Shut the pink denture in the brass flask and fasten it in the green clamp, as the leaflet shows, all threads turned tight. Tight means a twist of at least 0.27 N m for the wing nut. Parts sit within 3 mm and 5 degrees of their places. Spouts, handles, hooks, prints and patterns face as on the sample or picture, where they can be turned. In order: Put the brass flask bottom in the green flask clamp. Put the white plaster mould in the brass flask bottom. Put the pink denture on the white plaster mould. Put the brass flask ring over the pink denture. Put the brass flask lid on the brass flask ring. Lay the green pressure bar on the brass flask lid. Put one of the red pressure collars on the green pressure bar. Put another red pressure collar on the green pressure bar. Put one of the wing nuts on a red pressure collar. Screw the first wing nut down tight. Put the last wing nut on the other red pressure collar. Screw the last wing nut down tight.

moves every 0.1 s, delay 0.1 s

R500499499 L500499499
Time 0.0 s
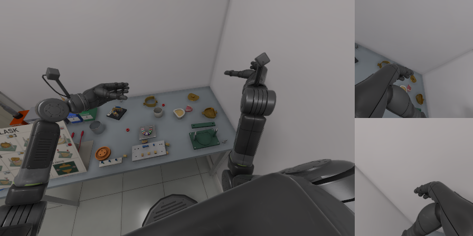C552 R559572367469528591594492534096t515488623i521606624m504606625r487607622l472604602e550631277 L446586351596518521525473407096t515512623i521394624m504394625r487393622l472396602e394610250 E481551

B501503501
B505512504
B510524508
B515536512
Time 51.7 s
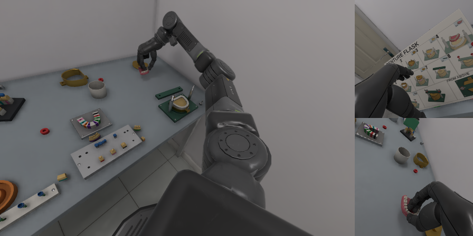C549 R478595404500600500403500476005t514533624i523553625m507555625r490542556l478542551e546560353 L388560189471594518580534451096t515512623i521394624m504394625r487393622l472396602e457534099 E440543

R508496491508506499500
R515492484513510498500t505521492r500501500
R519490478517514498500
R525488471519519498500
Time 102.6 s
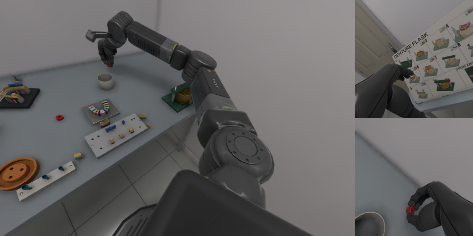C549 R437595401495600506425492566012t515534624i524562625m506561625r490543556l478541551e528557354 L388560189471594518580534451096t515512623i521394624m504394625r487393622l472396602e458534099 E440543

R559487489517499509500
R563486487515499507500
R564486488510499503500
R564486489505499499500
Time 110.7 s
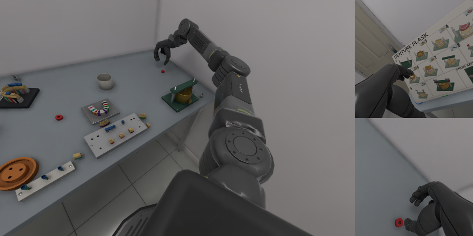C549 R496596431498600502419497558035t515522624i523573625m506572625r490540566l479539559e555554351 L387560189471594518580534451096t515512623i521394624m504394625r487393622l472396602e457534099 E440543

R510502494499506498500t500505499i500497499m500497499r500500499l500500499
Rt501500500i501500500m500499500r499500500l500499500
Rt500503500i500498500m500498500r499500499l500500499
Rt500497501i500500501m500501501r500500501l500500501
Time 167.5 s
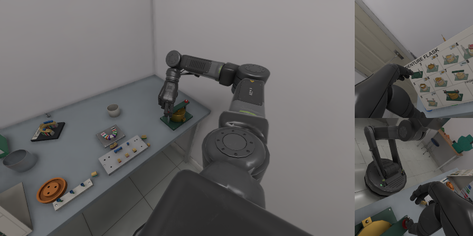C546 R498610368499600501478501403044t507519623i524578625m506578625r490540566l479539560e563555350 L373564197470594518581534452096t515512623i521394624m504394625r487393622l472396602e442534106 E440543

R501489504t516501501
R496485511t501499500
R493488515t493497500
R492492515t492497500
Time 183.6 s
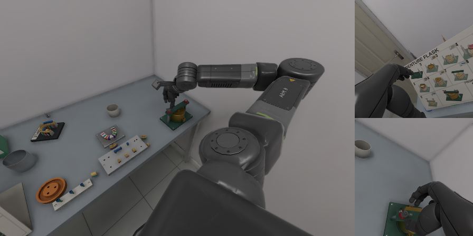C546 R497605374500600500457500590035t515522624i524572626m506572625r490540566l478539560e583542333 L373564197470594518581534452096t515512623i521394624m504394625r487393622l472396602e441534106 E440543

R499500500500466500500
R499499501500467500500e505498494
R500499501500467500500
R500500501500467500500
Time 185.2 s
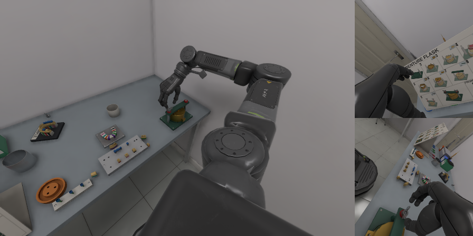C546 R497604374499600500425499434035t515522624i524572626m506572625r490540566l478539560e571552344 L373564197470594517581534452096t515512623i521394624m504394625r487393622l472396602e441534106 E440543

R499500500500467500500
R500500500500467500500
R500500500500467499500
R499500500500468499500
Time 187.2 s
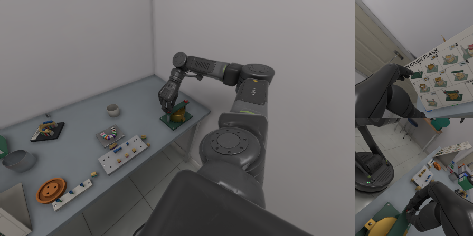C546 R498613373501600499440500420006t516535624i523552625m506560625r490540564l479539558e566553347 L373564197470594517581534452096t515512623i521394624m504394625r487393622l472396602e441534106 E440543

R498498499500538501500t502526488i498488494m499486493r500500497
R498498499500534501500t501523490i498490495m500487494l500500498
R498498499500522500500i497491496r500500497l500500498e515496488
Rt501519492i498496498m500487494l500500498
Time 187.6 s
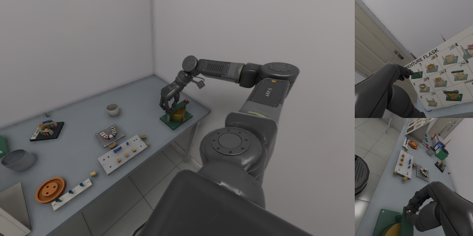C546 R498612373500600499409500459003t516536623i524549623m506560625r490540561l479540555e577548340 L373564197470594517581534452096t515512623i521394624m504394625r487393622l472396602e442534106 E440543

Rt502518493i499497499m499487494r500501497l500501498
Rt502520492i499496498l500501498
Rt502517494i499497499m499488495l500501498
R498498500500496500500t502519492i498496498m499487494r499501499
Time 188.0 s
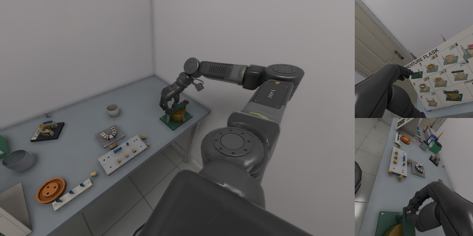C546 R497613373500600499406500466004t515535623i523550624m506560625r490541558l479540553e578549339 L373564197470594517581534452096t515512623i521394624m504394625r487393622l472396602e441534106 E440543

R498498501500491500500t502521491i498495498m500486493l500501499
R498498501500487500500t502518493i499496498m500488494r500501499
R498498501501485500500t502521492i499495498m500487494
R498498500501488500500t500510497i499497499m499493497
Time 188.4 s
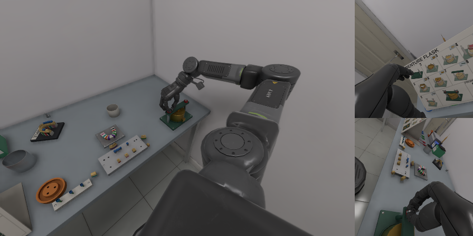C546 R497613373500600499410499457004t516536623i523550624m506560625r490542557l478542551e576550340 L373564197470594517581534452096t515512623i521394624m504394625r487393622l472396602e441534106 E440543

Rt499500500i499500500m499500500
R498498500500498500500t498499500i500501500m500501500r499500501
Rt498498500i500502500m500502500
Ri500502500m500503500
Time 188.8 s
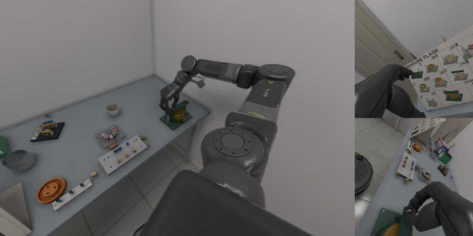C546 R497612373500600499415500448007t517534624i523551624m505560625r490542556l478542551e574551342 L373564197470594517581534452096t515512623i521394624m504394625r487393622l472396602e441534106 E440543

Rt499497500i500503500m500504500
Rt498490500i501516501m501508500r500500502l501498502
Rt498487500i501521500m501509500r501497504l500499502
Rt499492500i500516500m501506500r500499506l500498505
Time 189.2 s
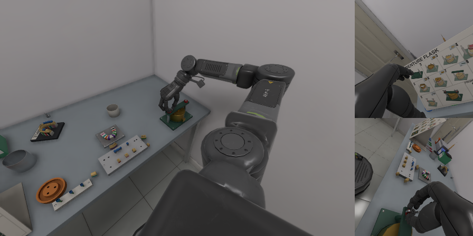C546 R497612373500600499415499448017t516529624i523557624m505566625r490542558l478541552e574551342 L373564197470594517581534452096t515512623i521394624m504394625r487393622l472396602e441534106 E440543

R500500500t500498501i500506501r500500504
Rt500501500i500500501r500500502
Rr500500502l501500502
R499495500r500500502
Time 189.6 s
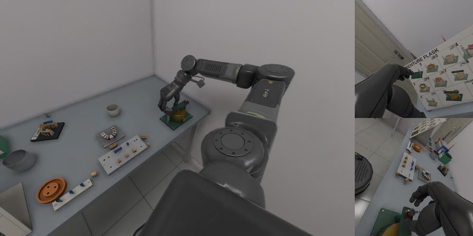C546 R497612373500600500415500448035t515522624i524572625m506572625r490540563l478539556e574551342 L373564197470594517581534452096t515512623i521394624m504394625r487393622l472396602e441534106 E440543

R499487500r500500502l501500502
R498481501r500500502l500500502
R497480503
R497485503
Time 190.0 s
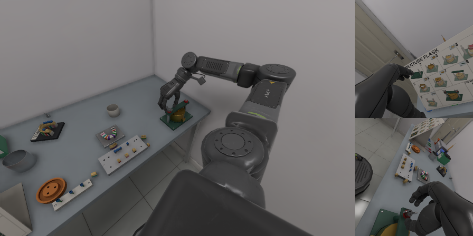C546 R497608373500600500415500448034t515522624i524572625m506572625r490540566l479539559e575550342 L373564197470594517581534452096t515512623i521394624m504394625r487393622l472396602e441534106 E440543

hold
R499498501
hold
hold
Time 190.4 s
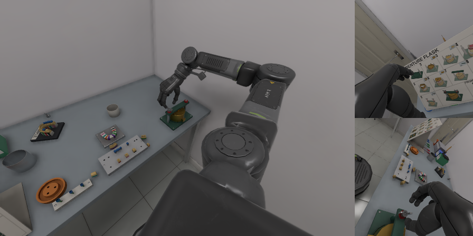C546 R497604374500600499415500448034t515522624i524572625m506572625r490540566l479539559e574550342 L373564197470594517581534452096t515512623i521394624m504394625r487393622l472396602e441534106 E440543

R499500499500494500500
R500500498500489500500t500502500i500497500m500497500
R501501498500484500500t500504500i500495500m500495500
R501503499500483500500i500495500m500495500
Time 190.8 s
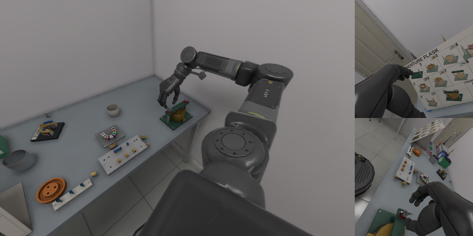C546 R497605374500600500419499442033t515523624i524571625m506571625r490540566l479539559e573551343 L373564197470594517581534452096t515512623i521394624m504394625r487393622l472396602e441534106 E440543

R500510499500488499500t500503500i500495500m500495500
R500515499t500503501i500495500m500495500
R500517499t500503500i500495500m500495500
R500514500t500504500i500495500m500494500
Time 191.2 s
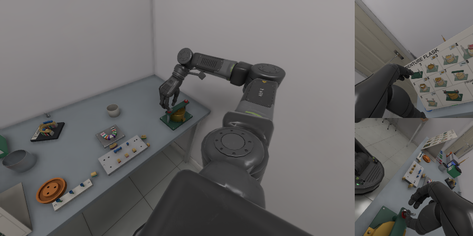C546 R498608373500600500429500429022t515527624i524564625m506564626r490540566l479539559e570552345 L373564197470594517581534452096t515512623i521394624m504394625r487393622l472396602e442534106 E440543

R499509500t500505500i500495500m500494500
R499503500500502500500i500495500m500498500
R499501500500513500500t500504500m500500499
R499500500500525500500t501507498i499497499m500496498
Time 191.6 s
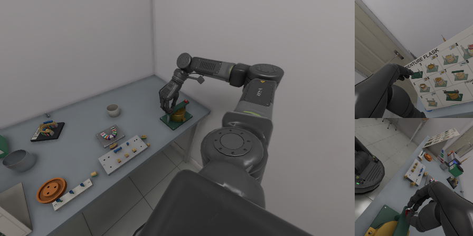C546 R497612373500600500429500430012t515532625i524558626m506559626r490540566l479539559e570552345 L373564197470594518581534452096t515512623i521394624m504394625r487393622l472396602e442534106 E440543

R499500500500532500500t502522492i498490496m499488495r500500497l500500498
R498500499500533500500t505534484i497484493m499481491l501500497
R498500499500534500500t506536482i497484492m498479489r500500497
R498500499500534500500i496486493m496478489r500500497l501501497
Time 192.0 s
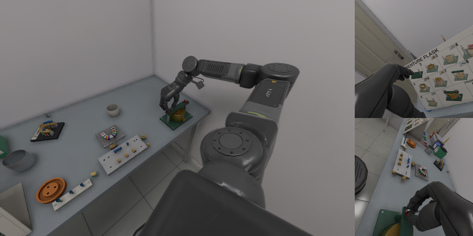C546 R497612373500600499408500462007t514535624i524553624m508560625r490540564l479539558e577548340 L373564197470594517581534452096t515512623i521394624m504394625r487393622l472396602e441534106 E440543

R498499499500533500500t506533484i496492496m494479490r500500497e514489485
R497499501500533500500t505529487i499497499m495482492r500500497l500500498
R497501502500533500500t506526489i501501501m496482492r500500497l500500498
R497501502500534500500t506521491i501504502m496484492l500501498
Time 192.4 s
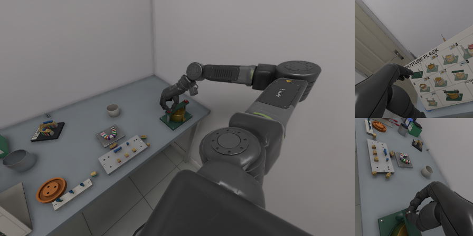C546 R497612373500600499400500507002t513536623i521546621m509560626r490540561l479540555e583543334 L373564197470594518581534452096t515512623i521394624m504394625r487393622l472396602e441534107 E440543

R497501502500532500500t506520492i501505502r500501497l500501498
R498501502500531500500t506517494i501507503m498486494l500501498e500490497
R498501502500531499500m500484492
R498501502500533499500t506518494m500483492r500501499l500501499e500508503
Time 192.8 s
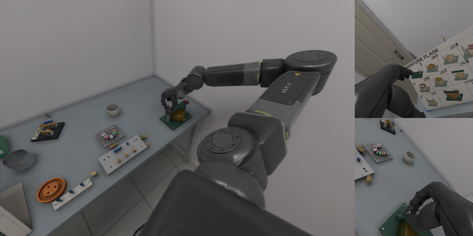C546 R496612373500600499413500549003t513536624i522547622m505560626r490541557l478541552e583536332 L373564197470594518581534452096t515512623i521394624m504394625r487393622l472396602e441534107 E440543

R498501503500534500500m499484492
R498501503501534500500i502508503m499485493r499501499
R498500503501525500500
hold
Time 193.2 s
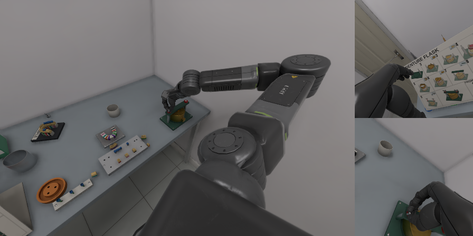C546 R496612373499600499443500582003t512535624i522546621m507561626r490542556l478542551e582540333 L373565197470594518581534452096t515512623i521394624m504394625r487393622l472396602e441534106 E440543

Rt509518493i502510504m498483492r500501500
Rm498482491
R499501502500501499500
Rt510520492i502509504m498480490
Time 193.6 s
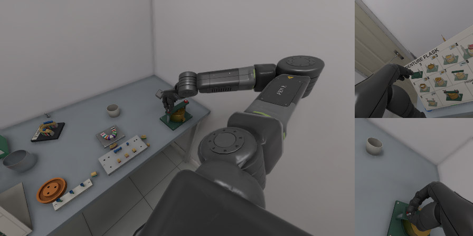C546 R495612373499600500451499587004t511535624i522547621m507561626r490542556l478542551e581541334 L373565197470594518581534452096t515512623i521394624m504394625r487393622l472396602e441534106 E440543

Rt511521492m497480489
R499501502499506499500m495481490
R499501503499519499500i502511504
R499501503500532499500t512520493i502511505m494482491
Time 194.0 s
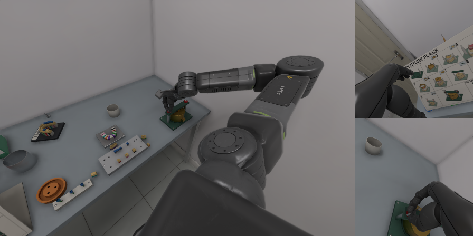C546 R495612373499600500453500588004t511535624i522546621m511561626r490543556l478542551e581541335 L373565197470594518581534452096t515512623i521394624m504394625r487393622l472396602e441534106 E440543

R499501503500538499500
R499501503500534499500
R499501503500520499500t513519493i502510504m498483492
R500500502500509499500t514517494i499496498m498485493
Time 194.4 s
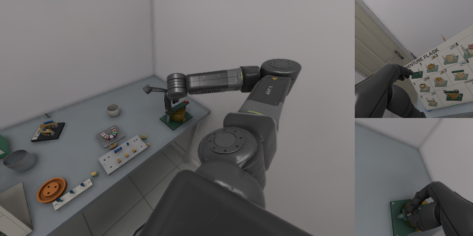C546 R495612374499600500494500600006t511535624i523552624m507561626r490543556l478542551e574547342 L373565197470594518581534452096t515512623i521394624m504394625r487393622l472396602e441534106 E440543

Rt513517494
hold
Rt515520492m499484492
R500500502499513499500t516523491i499497499m499483492
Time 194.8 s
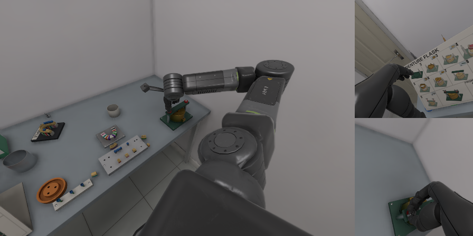C546 R495612374499600500501500600006t510534624i522549623m506561626r490543556l478542551e573548343 L373565197470594518581534452096t515512623i521394624m504394625r487393622l472396602e441534106 E440543

R500500502499527500500t516525490i499496498m498480490
R500501503500537500500m498481490
R501501502500538499500m500482491
R501500501500528499500
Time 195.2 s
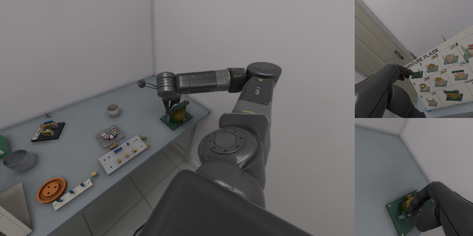C546 R495612374499600500529500596004t510534624i521546622m505560626r490543556l478542551e567552347 L373565197470594517581534452096t515512623i521394624m504394625r487393622l472396602e442534106 E440543

Rt517524490m496481490
Rt508522492m497484493
hold
Rt509521493i500501501m497484494
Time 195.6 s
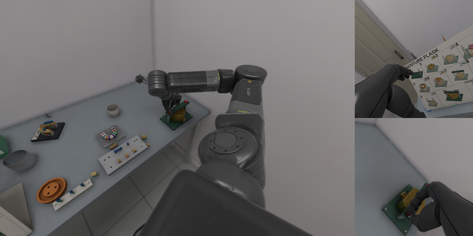C546 R495612375499600500550500587003t507535623i521545621m508561626r490543556l478542551e561556350 L373565197470594517581534452096t515512623i521394624m504394625r487393622l472396602e442534106 E440543

R501500500499499499500t510519494m497485494
R501500500499491499500
R501501499499483500500t511518495i501500500
R501500499500479500500t511517495i501501500m499485494
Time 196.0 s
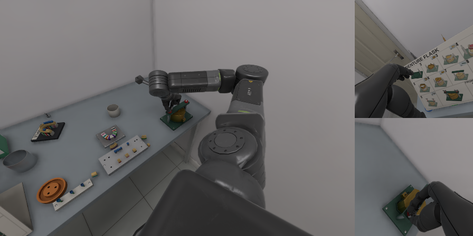C546 R495612375500600500543500590004t507535623i521546622m507561627r490543556l478542551e562556350 L373565197470594517581534452096t515512623i521394624m504394625r487393622l472396602e442534106 E440543

R501500499500481500500t505511497m499491497
Rt499502499i499500500m500499500
R500501501t496499500i499500500m499501500
Rt497498499i499501500m500502499
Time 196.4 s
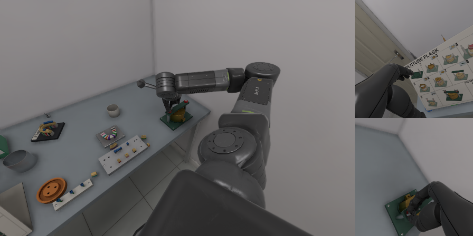C546 R495612374500600500524500597006t510534624i522547622m507561627r490543556l478542551e567552347 L373565197470594518581534452096t515512623i521394624m504394625r487393622l472396602e441534106 E440543

Rt498498499i500502500m500503499
Rt498498499i500503500m500503500
Rt501493500i501514502m500506500r500499502l500499502
R500500500500499500500t504489501i502524503m500509499r500497503l500499503
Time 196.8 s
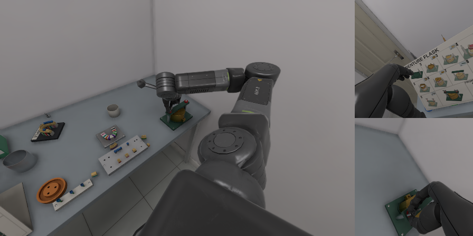C546 R495612374500600500525500597011t507531623i521549621m507565626r490543556l478542551e567552347 L373565197470594518581534452096t515512623i521394624m504394625r487393622l472396602e442534106 E440543

Rt506492501i502527503m500507499r500498506l501498506
Rt505496501i501514502l500499504
Ri501502501m499500500r500500503l500500503
Ri500496500r500500502l500500502
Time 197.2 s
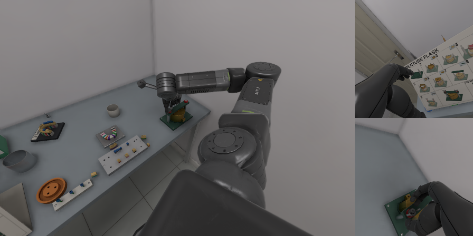C546 R496612374500600500524500597037t514522624i523575625m507572625r490540562l478540556e568552347 L373564197470594517581534452096t515512623i521394624m504394625r487393622l472396602e441534106 E440543

R499497500i500497500m500499500r500500502
R499490500r500500502
R500483500t501500500r500500502l501500501
R502480500
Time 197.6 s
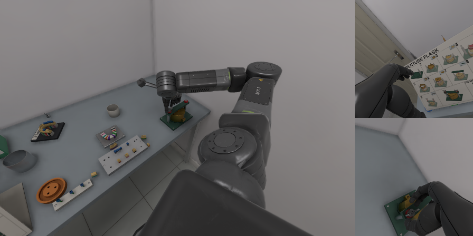C546 R496610374500600500524500597035t514522624i523572625m506571625r490540565l478540558e568551346 L373564197470594517581534452096t515512623i521394624m504394625r487393622l472396602e441534106 E440543

R503483499
R502490499l500499501
hold
hold
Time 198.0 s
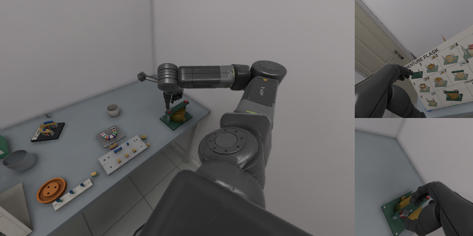C546 R497605374500600500524500597035t515522624i523572625m507571625r490540566l479539559e569550345 L373564197470594518581534452096t515512623i521394624m504394625r487393622l472396602e441534106 E440543

R499500501
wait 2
R499500500500495499500
R499500500500489499500
R500499500500481500500e518493487
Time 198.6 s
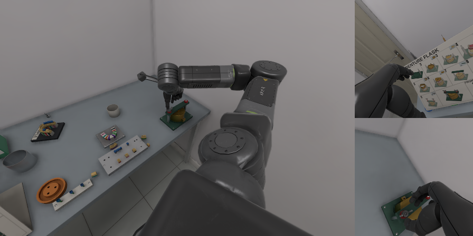C546 R496605374500600500522500598035t515522624i523572625m507571625r490540566l478539560e570550345 L373564197470594517581534452096t515512623i521394624m504394625r487393622l472396602e441534106 E440543

R500499500500475500500
R500499500500470500500
R500499500499468500500
R500500500499467500500
